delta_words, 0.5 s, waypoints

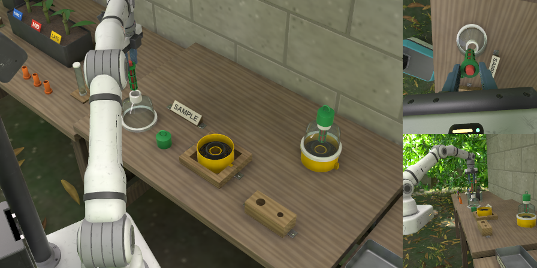R -269 1120 1474, 0 100 0, 49 0 87, 33. Camera 1371, -3 70 72, 100 4 0

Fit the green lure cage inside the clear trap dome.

R right 1 down 62 away 9 ccw 2 close 5
